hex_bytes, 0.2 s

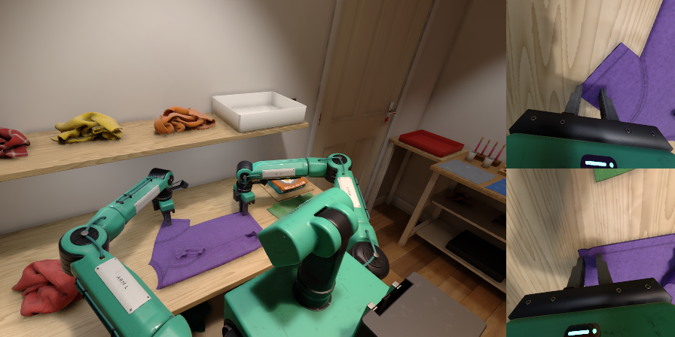R 3 742 883, 1 100 0, 52 -1 -85, 20. L -309 742 801, 1 100 1, 52 0 -86, 30. Base. Camera 757, 3 51 86, 100 -7 0

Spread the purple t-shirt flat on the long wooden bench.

7FE8157FF800800800D88805820801806803801D14800800800
